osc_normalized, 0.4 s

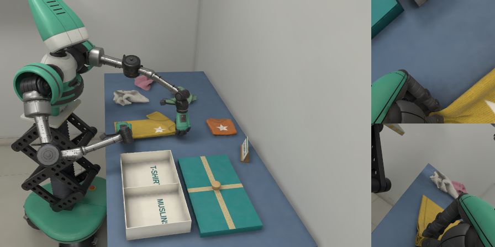R 349 -40 29, -18 42 -89, -35 82 45, 0, tips 16 37 125, 22 50 126, 7 51 126, -13 47 122, -28 49 109. L 626 79 25, -18 43 -88, -34 81 47, 0, tips 15 -38 125, 22 -51 126, 4 -49 126, -12 -47 122, -28 -49 110. Base. Camera 823 -1391 990, -9 85 -52, 99 15 7

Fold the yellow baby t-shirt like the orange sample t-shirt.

[0.000, 0.000, 0.000, 0.000, 0.000, 0.000, 0.93, -0.039, -0.320, 0.148, 0.015, 0.249, 0.083, -0.005, 0.181, 0.040, -0.007, 0.137, 0.013, -0.008, 0.109, 0.006, 0.000, 0.000, 0.000, 0.000, 0.000, 0.000, 0.93, -0.036, 0.308, 0.141, 0.016, -0.241, 0.082, -0.008, -0.188, 0.042, -0.006, -0.113, 0.000, -0.001, -0.119, 0.000, 0.000, 0.000, 0.000]
